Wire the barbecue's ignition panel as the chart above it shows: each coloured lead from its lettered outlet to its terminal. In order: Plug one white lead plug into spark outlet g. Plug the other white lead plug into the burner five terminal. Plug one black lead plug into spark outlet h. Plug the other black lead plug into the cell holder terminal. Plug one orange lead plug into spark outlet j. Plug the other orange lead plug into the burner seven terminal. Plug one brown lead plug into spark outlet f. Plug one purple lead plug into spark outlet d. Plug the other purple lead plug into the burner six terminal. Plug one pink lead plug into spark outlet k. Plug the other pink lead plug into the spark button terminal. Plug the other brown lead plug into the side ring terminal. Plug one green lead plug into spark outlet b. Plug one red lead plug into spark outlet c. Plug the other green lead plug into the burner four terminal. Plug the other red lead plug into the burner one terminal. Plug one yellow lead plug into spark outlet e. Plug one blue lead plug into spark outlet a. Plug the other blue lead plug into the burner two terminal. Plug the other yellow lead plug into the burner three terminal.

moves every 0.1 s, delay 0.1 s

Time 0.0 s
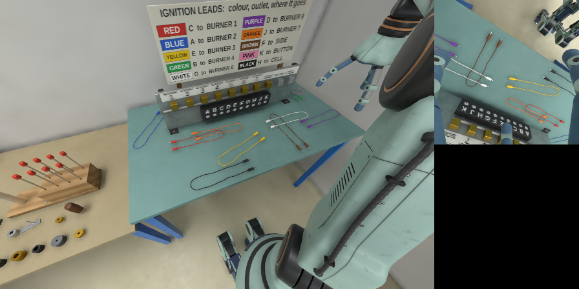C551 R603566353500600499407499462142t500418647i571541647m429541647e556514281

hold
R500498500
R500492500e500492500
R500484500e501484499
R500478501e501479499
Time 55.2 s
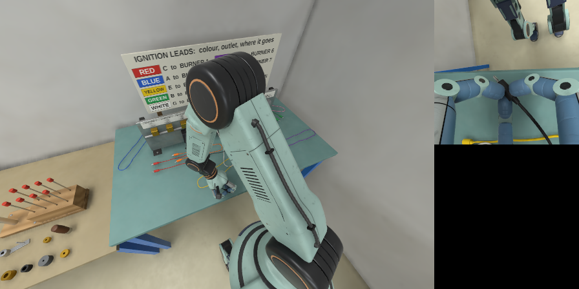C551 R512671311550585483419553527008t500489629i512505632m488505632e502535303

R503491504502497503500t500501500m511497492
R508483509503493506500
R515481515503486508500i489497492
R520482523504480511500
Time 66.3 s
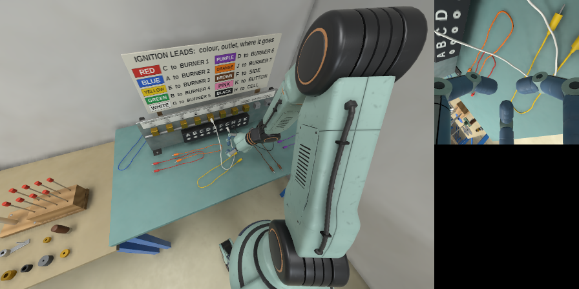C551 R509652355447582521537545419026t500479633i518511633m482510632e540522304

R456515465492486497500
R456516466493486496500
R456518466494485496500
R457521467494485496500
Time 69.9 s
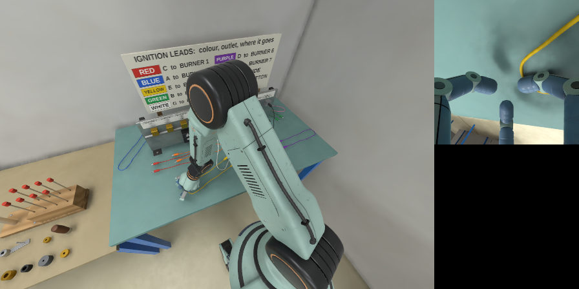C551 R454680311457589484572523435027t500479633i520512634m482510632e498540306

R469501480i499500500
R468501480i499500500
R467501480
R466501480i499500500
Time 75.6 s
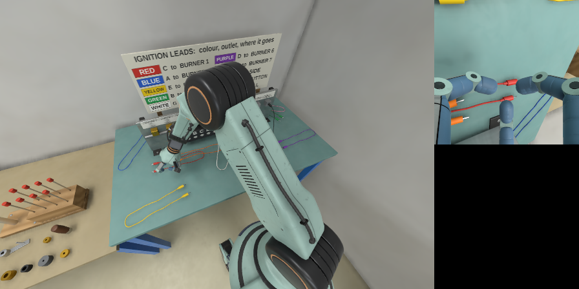C551 R435664340454587485412456517026t500479633i518510632m482510632e501541310

R514503528489523499500
R514504529489524499500
R513505530489524499500
R513506531489524499500
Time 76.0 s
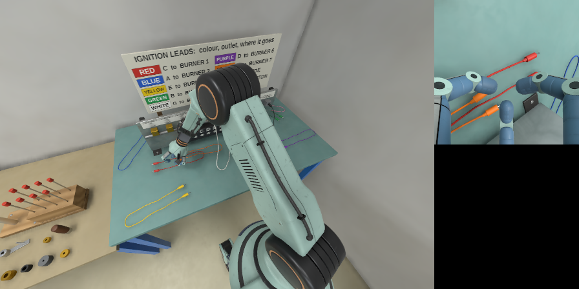C551 R441666352451586487423465554026t500479633i518510632m482510632e505545316

R513508533489524500500
R510510532492518500500
R505513529497510500500
R501511520501504501500
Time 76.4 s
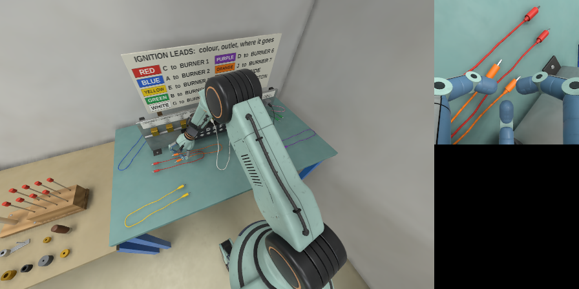C551 R446669366448585490443475578026t500479633i518510632m482510632e508552323

R500506509
hold
hold
R491502495500498499500
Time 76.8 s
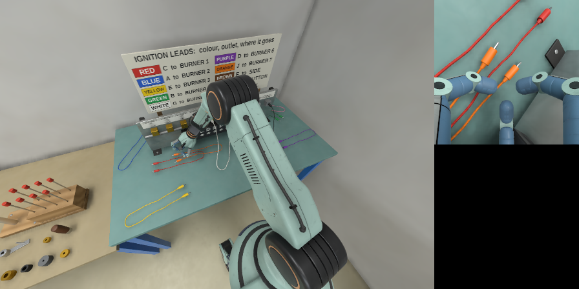C551 R446672370447585492445473579026t500479633i518510632m482510632e508554324

R482505492500497499500
R479509495
R481512501500499500500
R488513505
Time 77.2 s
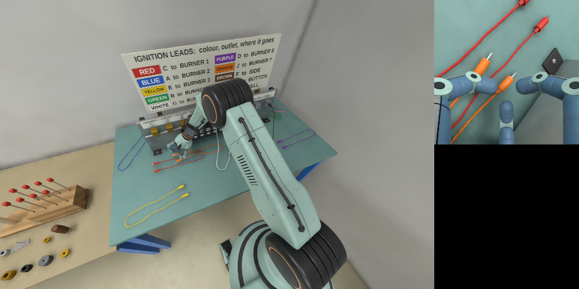C551 R439675368448585490443474578026t500479633i518510632m482510632e503558324

R495512506
R498511504
R499510502
R500509501
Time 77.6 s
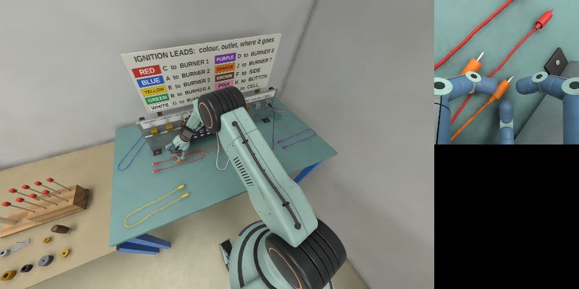C551 R437679370448585490442474577025t500480632i518510632m482510632e501563326

R500510500t500499501
R500509498t500500501i496498498m504498498
R500508498t500501501i493496497m507496497
R500508498t500502500i491495495m509495495
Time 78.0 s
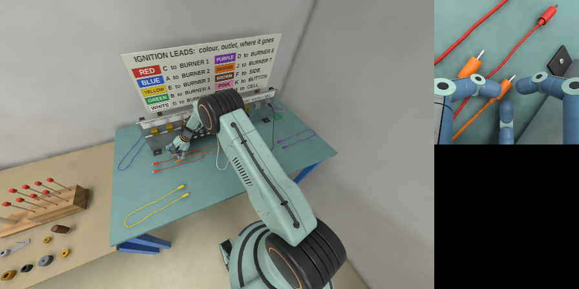C551 R437681371449585490442475578019t500486629i517509632m484509632e501564327

Rt500502499i491495495m509495495
Rt500502500
Ri496498499m507493496
R499502498t500501502
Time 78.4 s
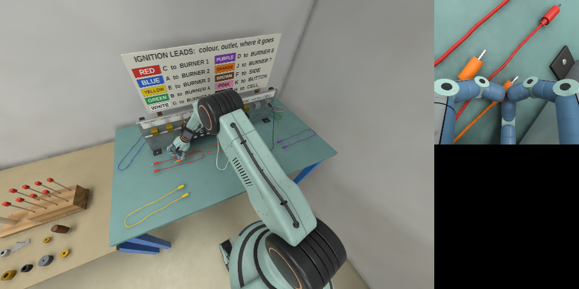C551 R437682371449585490442474577006t500490626i507504627m489510630e501565327

R499499498i498499500m506493496
R500495497t500501502
R501490496t500502501i497498499m504496498
R503486494t500502501i496498499
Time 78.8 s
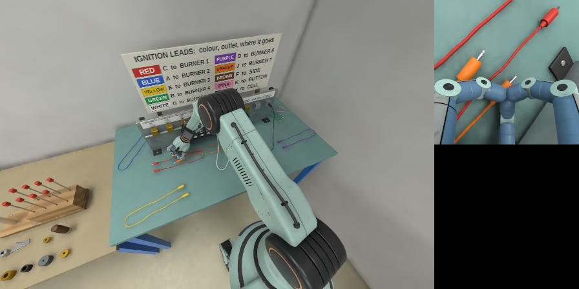C551 R437680369448585490442474577001t500491628i507504628m493505628e502562326

R504483491t500499505i501500505m499500504
R503485491t500500505i500500504m500500504
Rt500501504i499499503m501499503
R501499499t500504501i496498501m504498501
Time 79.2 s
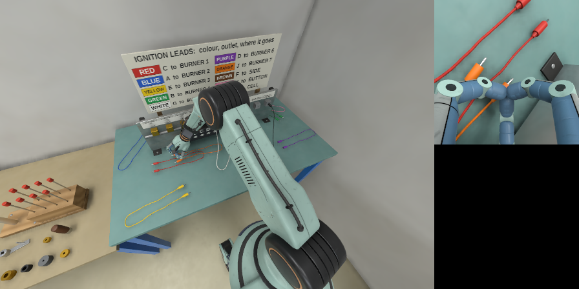C551 R438674366448585491442473577001t500491632i507504632m492505632e503556323

Rt500501499i499499499m501499499
R500500500t500503498i496498497m504498497
R505499499500497500500t500500498i499499497m501499497
R512498499500493500500t500494500i505503499m496503499
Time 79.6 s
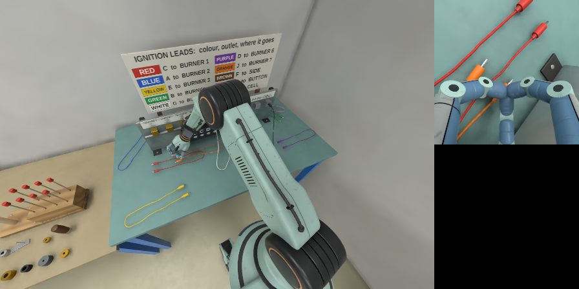C551 R438674366448585490442474577000t500492633i507504633m493504633e503556323

R516498499500491500500t500488501i510506499m490506499
R517498499500490500500t500488500i511506500m490506500
R517498498500490500500m492504501
R517498498500490500500
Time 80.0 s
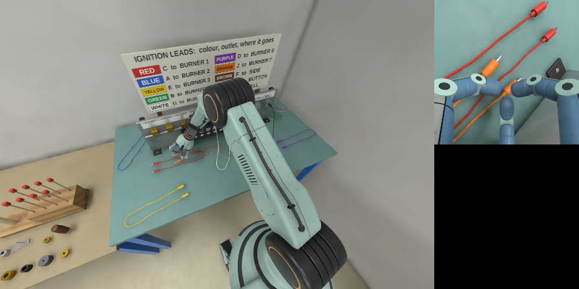C551 R445673365450585483432473569021t500481633i516509632m484509632e507555325

R517498498500490500500
R516498499500490500500
R511498499499493499500
hold
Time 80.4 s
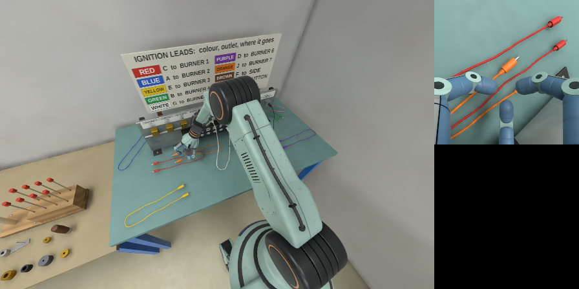C551 R452672364452585476423473558026t500479632i518510632m482510633e510555326

R501500500
R500501500500500500500
hold
hold
R491504495501499499500
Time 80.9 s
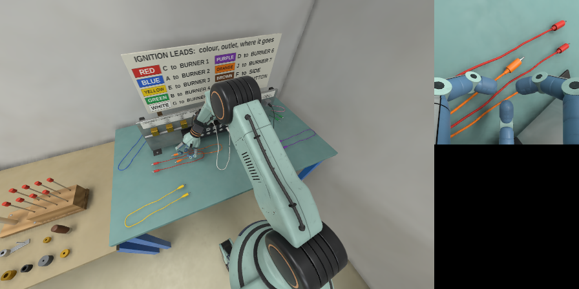C551 R453672364453585475422474557026t500479632i518510632m482510633e510555326

R479510488502498498500
R476515487502497497500
R481516490502497496500
R488514494
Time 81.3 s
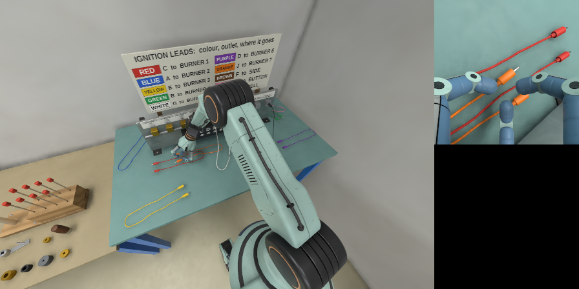C551 R446677360457587476419475554026t500479632i518510632m482510633e503559325

R495513497
R498511499
R499508500t500502500i499500500m501500500
R500505500t500502499i498499499m503499498
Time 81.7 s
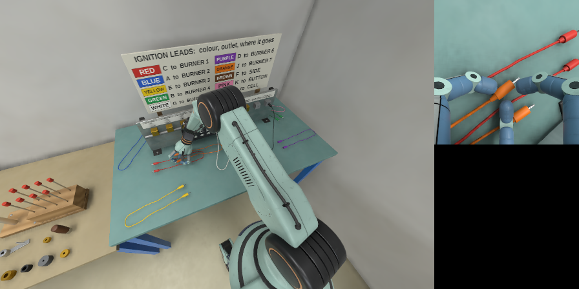C551 R443682359458588476419476553026t500479632i518510632m482510633e501562325

R500504500t500505498i495497497m506497497
Rt500506497i492495495m508495495
R499504501t500506497i492495495m508495495
Rt500505499i493496497m506496497
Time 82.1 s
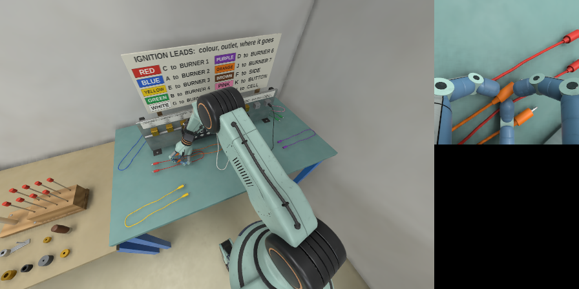C551 R443683359459588476419476553014t500484630i512507629m488508629e501562326

Rt500505499
R499501501t500506499m505495497
R499498500t500506498i497499500m506495497
R499494500t500507497m506494496
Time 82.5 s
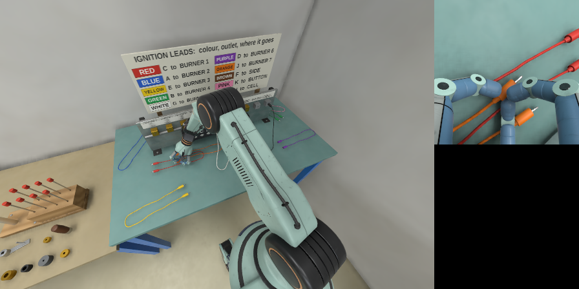C551 R443683359459588476419476553009t500485631i508504627m490509630e501562325

R500491500
R500487500t500505498i500500502m503495498
R500484500
R500483500
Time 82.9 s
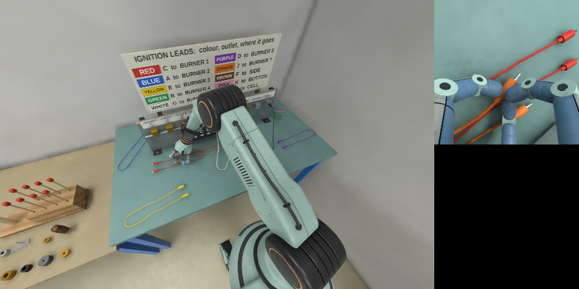C551 R443678359458588476419476553007t500486632i507504627m490509631e502558324

R500483500
R500488500
hold
R500499500
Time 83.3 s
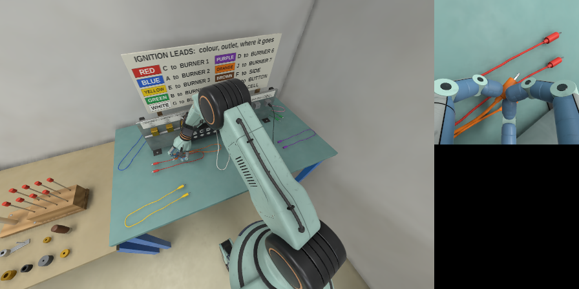C551 R443672359458588476419476553007t500486632i507504628m490509632e503555322

hold
hold
R506492502500503502500
R512483503499507504500
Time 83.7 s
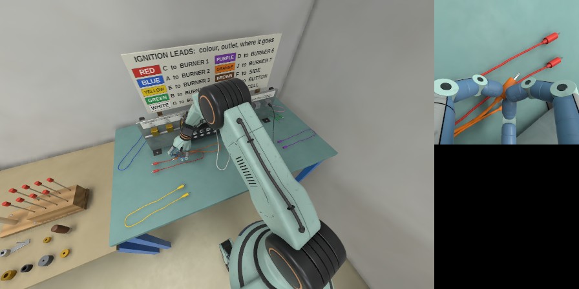C551 R443672359458588476419476554007t500486632i507504628m490509632e504554322

R522480506497514507500
R530482508496520509500
R535484510496524510500
R537486511497524509500
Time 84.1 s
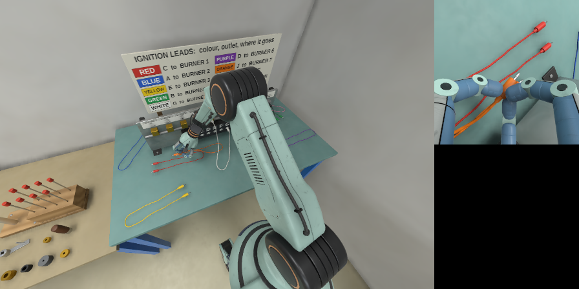C551 R453663362444581485437470572007t500486632i507504628m490509632e515544321

R539488512498525508500
R539489512499525506500i499500499m504494496
R539490512500525505500
R540491512500525504500t500505497i498499499m505494495
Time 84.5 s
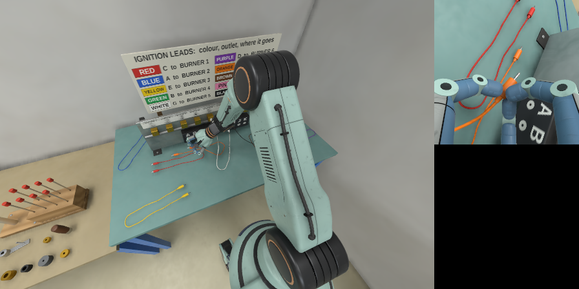C551 R469658368434574507472467590007t500486632i507504628m490509632e526537318

R541492513501524503500t500506496i498499499m506493494
R541492514502524501500
R541493514502524500500t500505496i500500501m505493495
R540494514502523499500t500508496i498499500m507492495
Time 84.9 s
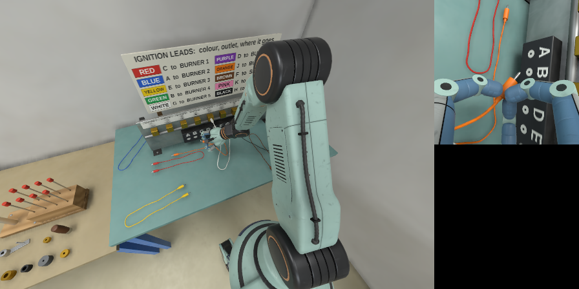C551 R488654375438572533508464593006t500486632i506503627m491509631e533531314

R541495516503523499500i497498500m507492494
R541496517503523498500t500508495
R542497518503523497500t500509495m507491494
R541499519502522497500
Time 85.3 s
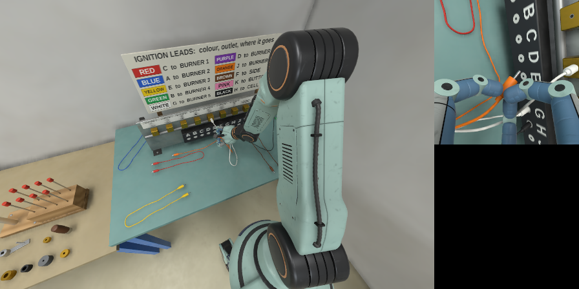C551 R506652382455571554538461584004t500486633i504502626m492510632e537528311

R541501522502521497500
R541504524502521497500t500510494i498499500m507490493
R541509528501521497500
R540514532501520498500
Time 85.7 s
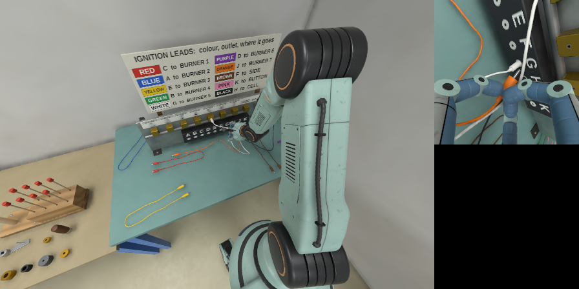C551 R525653392477571566560457567003t500487634i503501626m493510632e540530314

R533523537501515498500
R523531539501509499500
R511532532501504499500
R502525522
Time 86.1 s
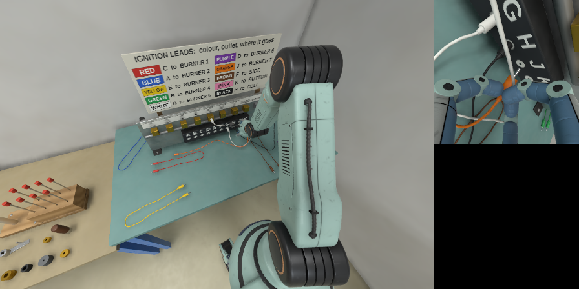C551 R538664407491571570571456555003t500487634i503501626m494510632e542543326

R498514511
Rt500509494i499500501m506490494
R499500501t500508495i500501502m504491495
hold
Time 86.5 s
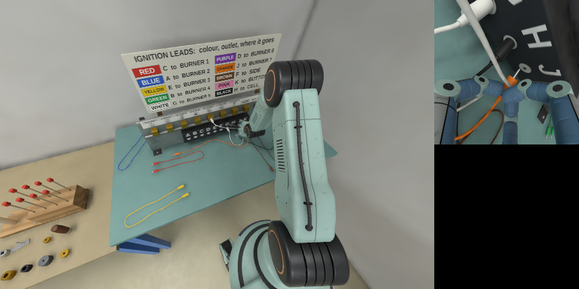C551 R538669411491571570571455554003t500487634i503501626m494510632e542546329

Ri500500502
hold
R500500501
hold
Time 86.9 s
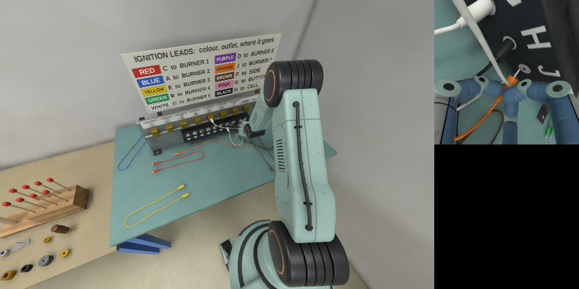C551 R538669411491571570571455554003t500487634i503502627m494510633e542546329

hold
hold
hold
hold
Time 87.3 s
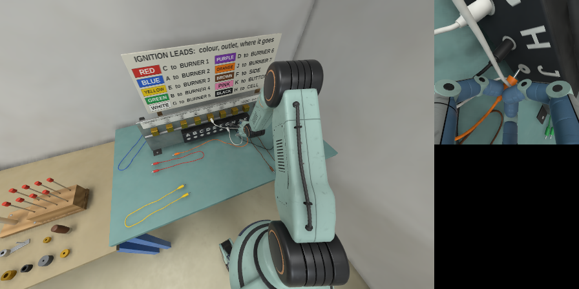C551 R538669412491571570571455554003t500487634i503502627m494510633e542546329

hold
hold
R507493493500502500500
R516486484499504500500
R530481475498509501500
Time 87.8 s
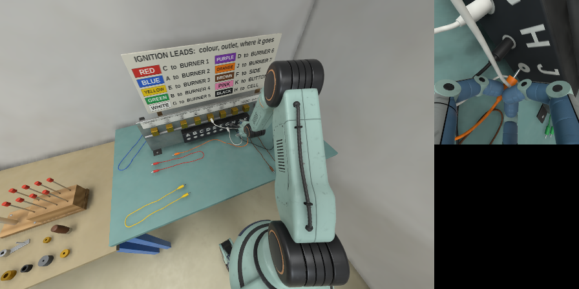C551 R540667409493571570572455553003t500487634i503502627m494510633e543543326

R542479470498513503500i499500501m505490494
R550480469498516503500
R552484470498518503500t500509494i499499501m506490494
R552486471499519503500t500510493i498499500m507489492
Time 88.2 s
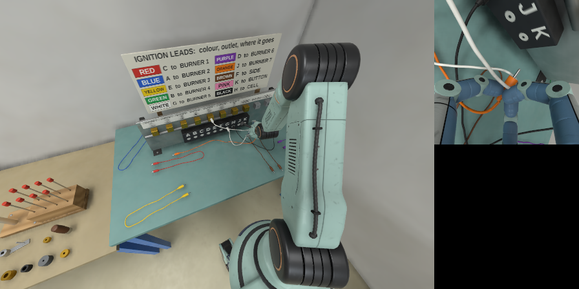C551 R559658397504572569583459539002t500487634i503501627m494510633e550533317

R553488472499519502500t500511493i497499500m508489492
R555491472499519502500
R556494472499520503500
R555499472499521503500
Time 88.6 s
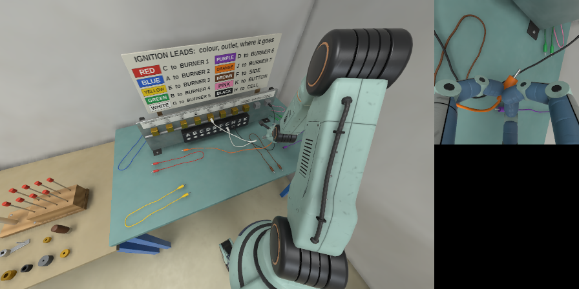C551 R582654384519574565592463514002t500488634i502501627m494511633e557527310

R554504473499521503500
R553514474499520503500
R550524476498519503500
R542538481496516503500
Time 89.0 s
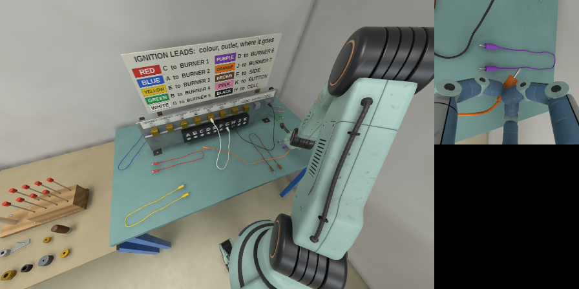C551 R605657373533576556594468487002t500488634i502501627m494511633e567530311

R531547487494511503500
R517545493494506503500
R507535497496502502500
R502523499
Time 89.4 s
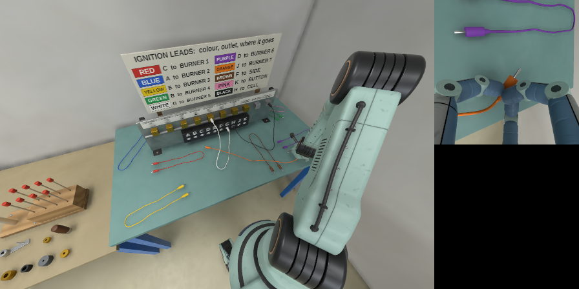C551 R616675367536581545593472476002t500488634i502501627m494511633e576542319

R500514500499500500500t500509494i499500501m506489493
R499509500t500508494i501500501m504490494
R500506500
hold
